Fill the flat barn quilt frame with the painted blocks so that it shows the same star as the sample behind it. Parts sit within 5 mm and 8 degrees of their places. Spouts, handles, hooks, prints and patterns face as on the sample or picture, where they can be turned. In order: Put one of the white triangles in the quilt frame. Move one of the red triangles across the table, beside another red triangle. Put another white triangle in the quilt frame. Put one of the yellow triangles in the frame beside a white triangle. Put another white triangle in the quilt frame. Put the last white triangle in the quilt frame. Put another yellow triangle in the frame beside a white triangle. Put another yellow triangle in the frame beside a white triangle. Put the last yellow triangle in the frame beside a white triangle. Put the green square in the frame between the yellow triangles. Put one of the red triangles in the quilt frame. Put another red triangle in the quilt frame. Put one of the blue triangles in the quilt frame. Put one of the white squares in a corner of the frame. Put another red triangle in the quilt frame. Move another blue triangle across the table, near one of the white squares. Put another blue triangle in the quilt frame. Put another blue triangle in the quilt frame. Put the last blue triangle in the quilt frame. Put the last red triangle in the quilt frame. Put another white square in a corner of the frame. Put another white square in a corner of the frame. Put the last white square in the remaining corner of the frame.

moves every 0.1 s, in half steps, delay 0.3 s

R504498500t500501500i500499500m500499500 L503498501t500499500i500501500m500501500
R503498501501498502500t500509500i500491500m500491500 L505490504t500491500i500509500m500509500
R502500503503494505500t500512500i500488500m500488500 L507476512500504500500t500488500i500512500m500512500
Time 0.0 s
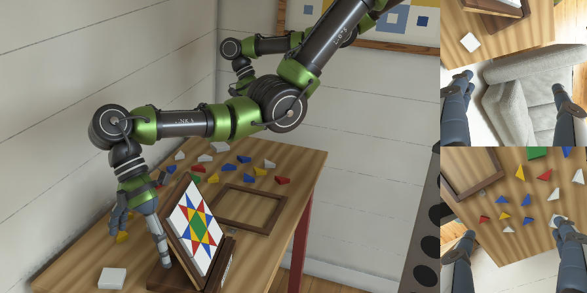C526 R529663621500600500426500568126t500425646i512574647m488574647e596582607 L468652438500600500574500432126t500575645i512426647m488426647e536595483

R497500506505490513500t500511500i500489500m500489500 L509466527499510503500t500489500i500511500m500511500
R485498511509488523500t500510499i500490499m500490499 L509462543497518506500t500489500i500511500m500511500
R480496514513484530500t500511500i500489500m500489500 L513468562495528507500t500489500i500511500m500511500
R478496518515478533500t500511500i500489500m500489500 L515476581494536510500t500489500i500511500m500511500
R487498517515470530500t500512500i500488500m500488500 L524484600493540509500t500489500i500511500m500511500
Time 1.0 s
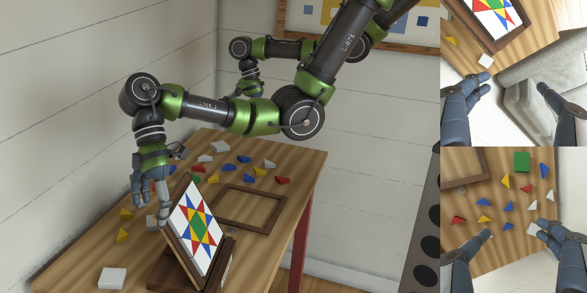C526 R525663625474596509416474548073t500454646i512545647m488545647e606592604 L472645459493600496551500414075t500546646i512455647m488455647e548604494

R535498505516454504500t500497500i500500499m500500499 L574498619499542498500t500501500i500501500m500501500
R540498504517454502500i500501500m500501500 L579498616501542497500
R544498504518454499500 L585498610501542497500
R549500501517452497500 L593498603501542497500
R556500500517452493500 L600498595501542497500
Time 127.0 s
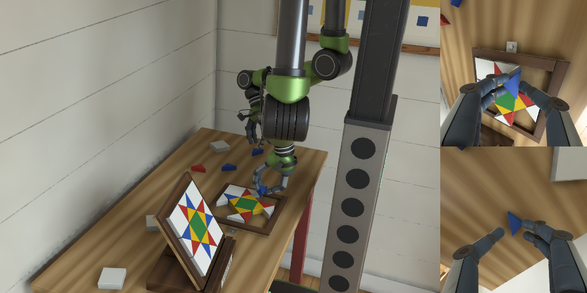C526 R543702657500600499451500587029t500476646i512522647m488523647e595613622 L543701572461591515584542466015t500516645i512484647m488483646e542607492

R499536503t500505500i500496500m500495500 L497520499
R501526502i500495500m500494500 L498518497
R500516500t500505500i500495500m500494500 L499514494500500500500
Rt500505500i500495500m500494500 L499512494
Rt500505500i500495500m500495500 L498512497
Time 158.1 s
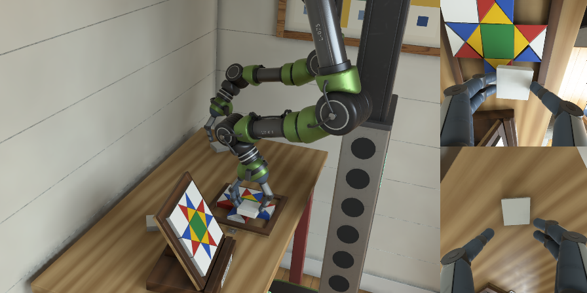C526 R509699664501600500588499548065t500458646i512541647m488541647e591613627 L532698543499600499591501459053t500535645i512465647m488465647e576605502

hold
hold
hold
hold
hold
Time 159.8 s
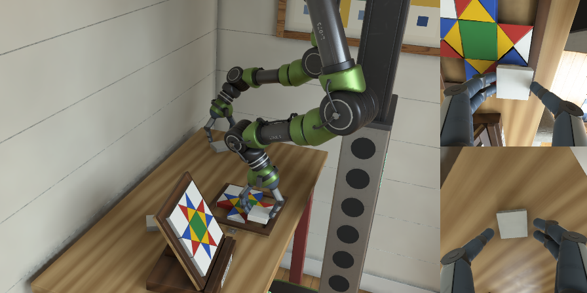C526 R509704668500600500589500545065t500458646i512541647m488541647e588614628 L538702541499600499593500462053t500535645i512465647m488465647e578603498

R500516500 L501508502
Rt500505500i500495500m500495500 L498502508
Rt500501500i500499500m500499500 L496500514
Rt500505499i500496499m500496499 L497500511502500503500
Rt500507499i500495499m500495499 L501502506504500507500
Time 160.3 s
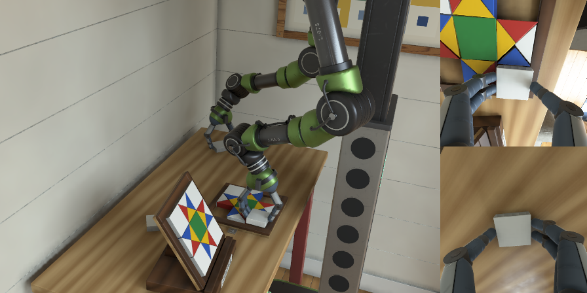C526 R508710668500600500589500546057t500463646i512536647m488537647e586614630 L537704541499600498592500462053t500535645i512465647m488465647e576604499

L504504500507500517500
R502496499t500507499i500494499m500494499 L508506498510500522500t500495500i500504500m500504500
R503482498 L507506496508500518500t500498500i500501500m500501500
R503466494 Lt500501500i500499500m500499500
R510446478500496500500 L502502499t500502500i500498500m500498500
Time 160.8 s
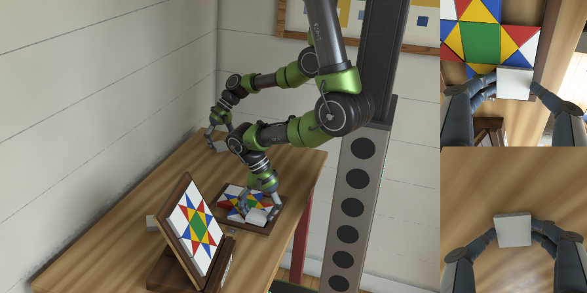C526 R508710668500600500589500546053t500464646i512535647m488535647e585614630 L536705543493600500592506462053t500535645i512465647m488465647e575604497

R518434455500492500500 L500498500t500503500i500497500m500497500
R531440426500484500500 L501484502t500504500i500496500m500496500
R541454400500480500500 L497470502500502500500t500505500i500496500m500496500
R549474383500476500500 L476458507499510498500
R552488375500474500500 L447454513498522497500t500502500
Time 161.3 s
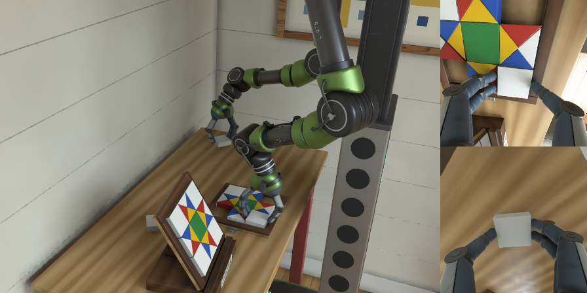C526 R510701663500600500588500548053t500464646i512535646m488535647e590613627 L537705543487599503592513462058t500538645i512463647m488463647e575602492

R553496374500474500500 L417462521498532497500
R552500375498474501500 L395474527498540497500
R552500375498474501500 L383486527495544496500
R552500375497474499500 L380494524495546496500
R551500373497472499500 L378498518495546496500
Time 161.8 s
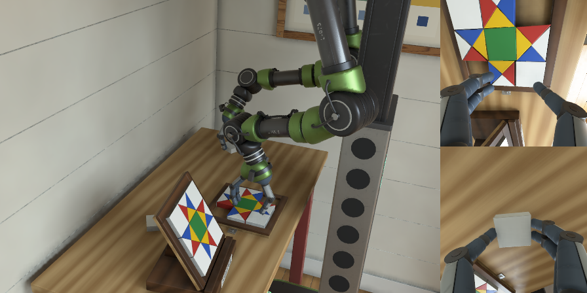C526 R520697639500600501578499563053t500464646i512535646m488535647e608611621 L528697545489599505586512451065t500542645i512459647m488460647e577603497

R551500373498472501500 L379498511495546496500
R552500372498474501500 L381498503495546496500
R552500372498474501500 L383498494494546497500
R551500370497474499500 L384500484494546497500
R551500370497474499500 L383500478494546497500
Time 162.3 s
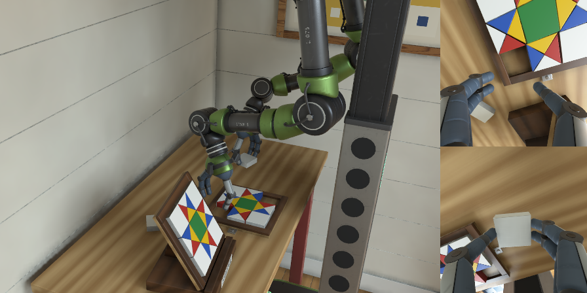C526 R531697613500600501564499577053t500464646i512535646m488535647e621607631 L503696549494600505566508425065t500542645i512459647m488459647e565611514

R551502370497474499500 L383502474494548497500
R550506371497474499500 L387508469494546497500
R545514383497476499500 L397516467495542499500
R539520401497480499500 L415522469496534500500
R528522430 L441524479497524502500
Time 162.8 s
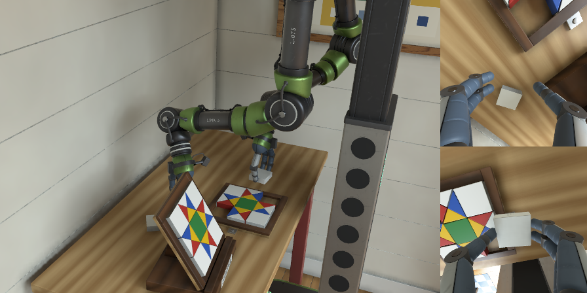C526 R542697587500600501549499587053t500464646i512535646m488535647e615607650 L478697545499600503538503407066t500542645i512459647m488459647e549614525

R519522457498492501500 L467522487497516502500
R511516480 L485516495
hold
hold
hold
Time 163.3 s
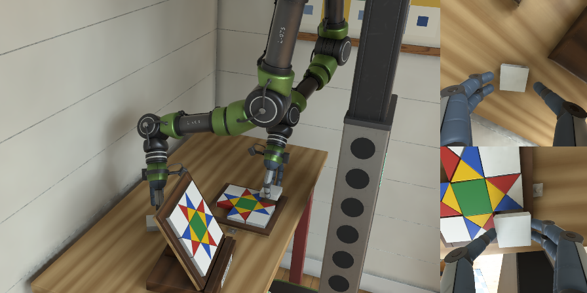C526 R548701570500600500539500592053t500464646i512535646m488535647e602610651 L464701540500600500518500402066t500542645i512459647m488459647e537613530

hold
R499502498499500498500 L499516498
R497504499498498497500 L497532499502500499500
R498512501 L497540499
R498516501 L497536499t500496500i500504500m500504500
R500514500 L500526500500500500500t500495500i500505500m500505500
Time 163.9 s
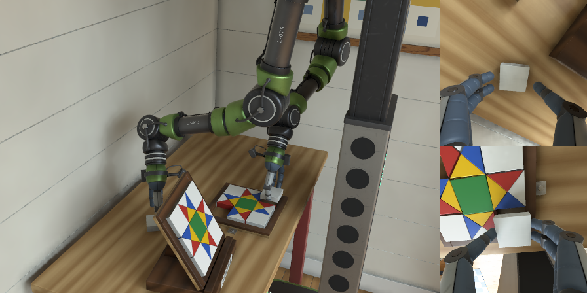C526 R549702570500600499538501592053t500464646i512535646m488535647e601610650 L463703540499600500517500402066t500542645i512459647m488459647e535613531

R499508498 L500514500t500495500i500505500m500505500
R495504496 Lt500495500i500505500m500505500
R491500493 Lt500499500i500501500m500501500
R493500495498500501500 Lt500496499i500503499m500503499
R496500500495500503500 Lt500493499i500505499m500505499
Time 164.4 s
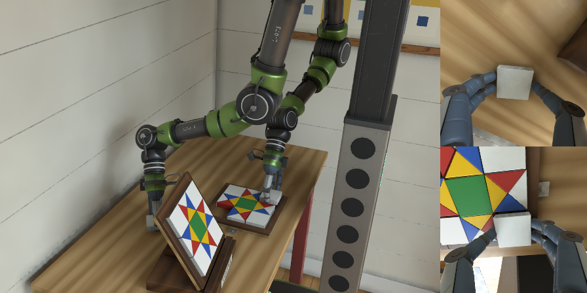C526 R548704570501600499537501593053t500464646i512535646m488535647e601611649 L462709540500600500517500402058t500538645i512463647m488463647e531612532

R502504503487500505500
R503506505483500507500t500505499i500496500m500496500 Lt500493499i500505499m500506499
R505506504485502506500t500502500i500499500m500499500 L503486501i500506499
Rt500499500i500501500m500501500 L505472501500502500500
Rt500498500i500502500m500502500 L518452503500506500500
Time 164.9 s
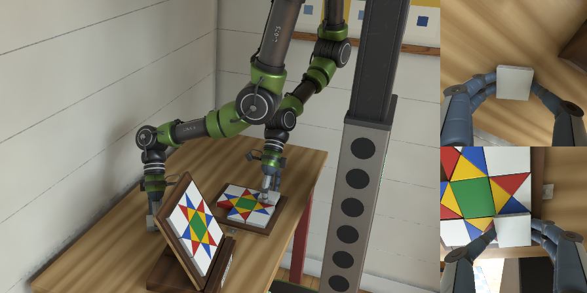C526 R547705569500600496537504593053t500464646i512535646m488535647e601611648 L462710540500600500517500402054t500536645i512465646m488465646e531612532

R503498501t500496500i500503500m500503500 L535438508500510500500
R502486499t500496500i500504500m500504500 L560438516500520500500
R503468501t500496500i500504500m500504500 L582446521500528500500
R504440507t500496500i500504500m500504500 L600466525500534500500
R508418518503500501500 L608482527500536500500
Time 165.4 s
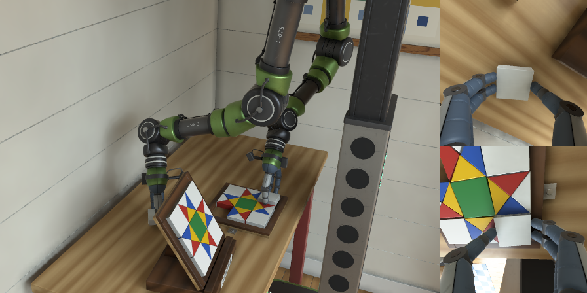C526 R547705570498599489538511592057t500462646i512537647m488537647e603610650 L464703540500600500515500401053t500536645i512465646m488465646e536613530

R518406538504500500500 L612492529500538500500
R527408561508500498500 L611498530500538500500
R536428585510500497500 L611502530500538500500
R544452602512500497500 L609508528502536499500
R544476599512500497500 L598514524502532499500
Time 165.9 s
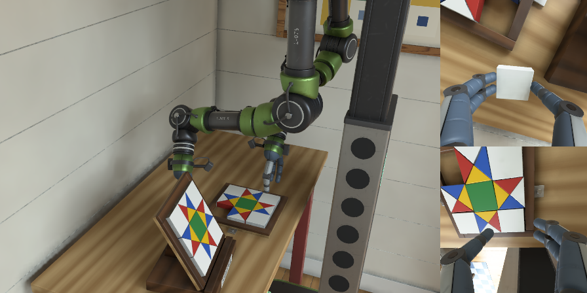C526 R548693572497599490538510592067t500457646i512541647m488541647e608608655 L484696546500600500492500400053t500536645i512465646m488465646e555613521

R540490588511500498500 L581520520502528499500
R529498564508500498500 L555522514502520499500
R519500544 L535522508502512499500
R510500524 L515516503
hold
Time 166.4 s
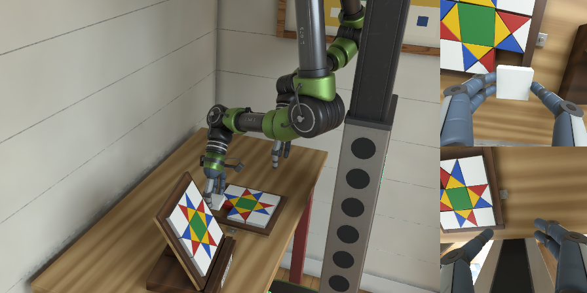C526 R556683591499600497538503593067t500457646i512542647m488542647e624599663 L505698552499600500467499406053t500536645i512465646m488465646e562610507

hold
hold
hold
hold
hold
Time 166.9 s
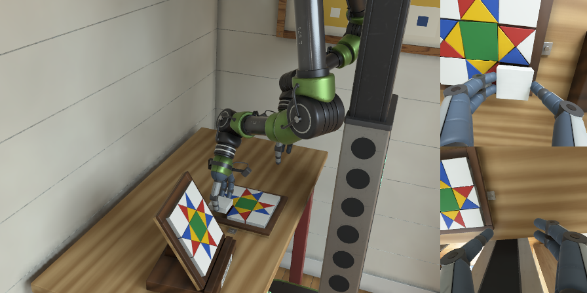C526 R558683598500600499538501593067t500457646i512542647m488542647e630597662 L509701553500600500462500407053t500536645i512465646m488465646e561610505

R497500499
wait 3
R500500500 L497502499501500502500
L496506500500500504500
L495512499
L497516499
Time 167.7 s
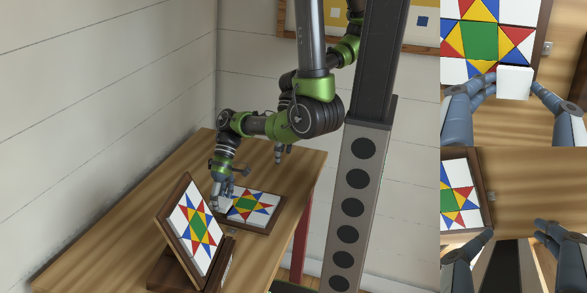C526 R558683598500600500538500593067t500457646i512542647m488542647e630597661 L509701553500600500462500407053t500536645i512465646m488465646e561610505

L500514500
hold
L506504503
L511500503502500499500
L510500501505500497500
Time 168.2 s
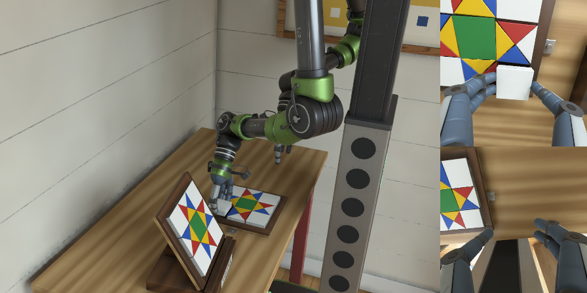C526 R558683598500600500538500593067t500457646i512542647m488542647e630597661 L508704553498600500462500407053t500536645i512465646m488465646e560610506

L506500499510500497500
L501504495517500493500
L499508494521500492500t500495500i500504500m500504500
L499508494517500493500t500498500i500501500m500501500
Lt500501500i500499500m500499500
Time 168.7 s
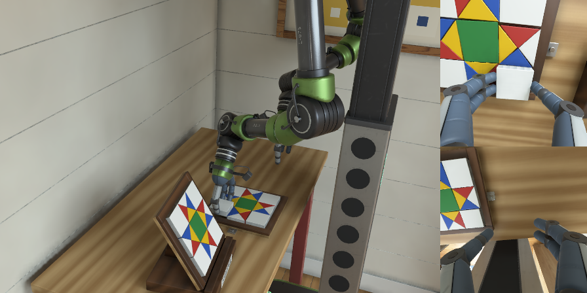C526 R558683598500600500538500593067t500457646i512542647m488542647e630597661 L510704554499600504462503407053t500536645i512465646m488465646e561610505

Lt500502500i500498500m500498500
Lt500503500i500497500m500497500
Lt500504500i500496500m500496500
Lt500504500i500496500m500496500
hold
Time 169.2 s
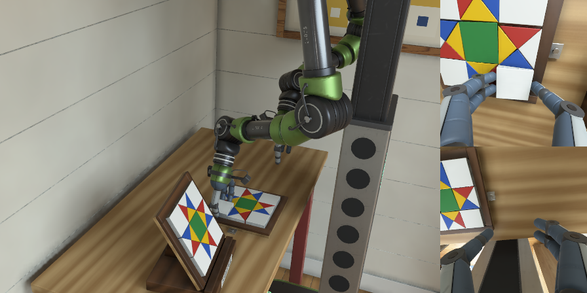C526 R558683598500600500538500593067t500457646i512542647m488542647e630597661 L510705553503599513463513408057t500537645i512464646m488464646e565609504

Lt500502500
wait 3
L500498500
L500486500
L500470500t500501500i500498500m500498500
L496446505
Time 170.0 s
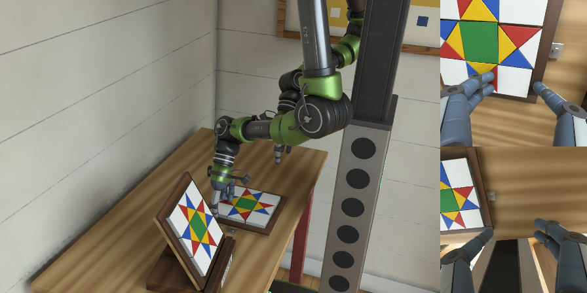C526 R558683598500600500538500593067t500457646i512542647m488542647e630597661 L510705553503599512463513408065t500542645i512460646m488460646e565609504

L491428512
L475416529496500500500
L461414548494500501500
L444426567492500502500
L437444579490500503500
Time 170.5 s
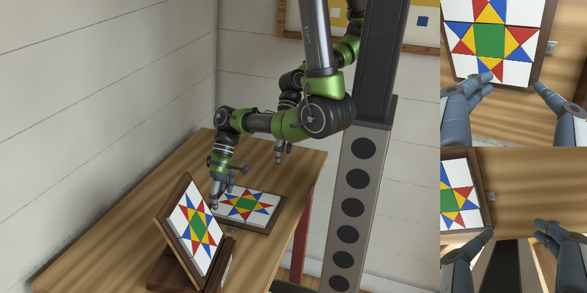C526 R558683598500600500538500593067t500457646i512542647m488542647e630597661 L509696554503599512463513408067t500543645i512458646m488458646e566608503

L430466590489500502500
L426482592488500503500
L432492586489500502500
L443496573492500502500
L459498552495500503500
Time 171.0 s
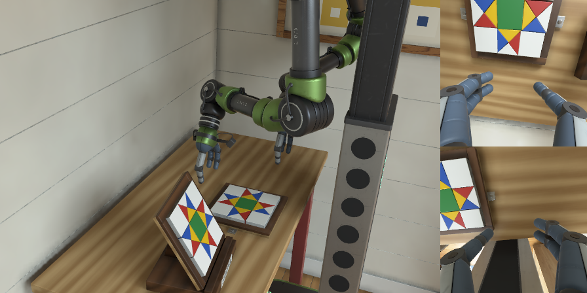C526 R558683598500600500538500593067t500457646i512542647m488542647e630597661 L496684569501600506462506407068t500543645i512458646m488458646e557612513

L474498534497500502500
L485498518
hold
hold
L501500497
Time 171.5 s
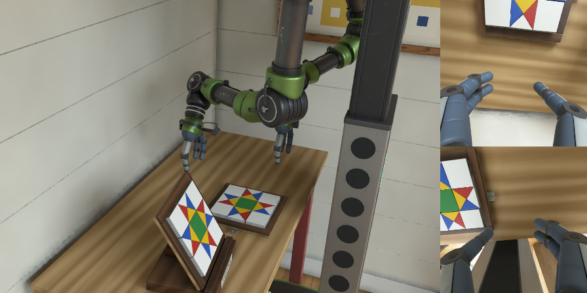C526 R558684598500600499538501593067t500457646i512542647m488542647e630597661 L486683581500600500462500407068t500543645i512458646m488458646e544614528

hold
hold
hold
hold
L501500497
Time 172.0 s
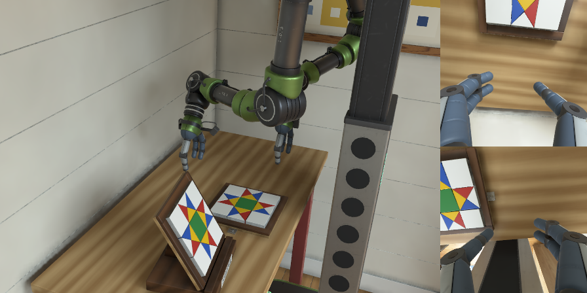C526 R558684598500600499538501593067t500457646i512542647m488542647e630597661 L486683582500600500462500407068t500543645i512458646m488458646e543614530

hold
hold
hold
hold
hold
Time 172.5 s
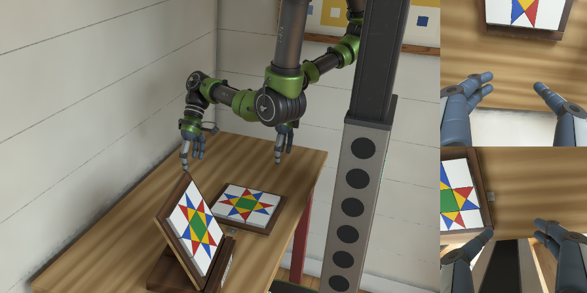C526 R558684598500600499538501593067t500457646i512542647m488542647e630597661 L486683582500600500462500407068t500543645i512458646m488458646e543614530

done
